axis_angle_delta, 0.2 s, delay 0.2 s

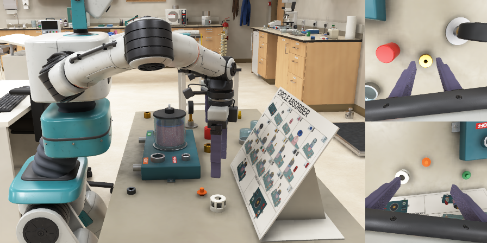R 434 -241 98, 0 0 -100, 35 94 0, 120. L 530 324 43, 0 0 -100, -17 99 0, 48. Base. Camera 214 -1178 506, 12 95 -29, 99 -13 -1

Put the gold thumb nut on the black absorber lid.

right position: 0.0 0.0 0.0
left position: -0.1 -0.1 -1.2; rotation: 0.16 -0.44 -0.88 0.2
base: 0.0 0.0 0.0
